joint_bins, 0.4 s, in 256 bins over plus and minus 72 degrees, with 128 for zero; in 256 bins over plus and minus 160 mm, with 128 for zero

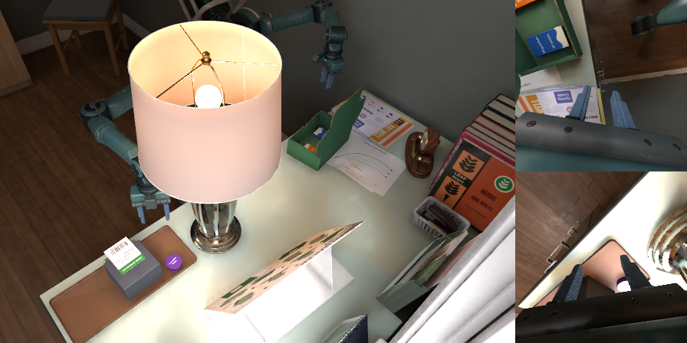R joints 89 89 -83 86 -96 88 -146, 398 -600 76, 13 -11 -98, 61 79 -1, 63. L joints 108 54 -91 103 -75 101 -68, 438 253 164, -1 -1 -100, -88 47 0, 34. Torso joints 224. Base. Camera 1081 -971 1136, -41 52 -75, 75 66 5

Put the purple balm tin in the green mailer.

140 98 113 79 130 122 114 147 129 128 126 128 128 127 128 79 128 128 128 128
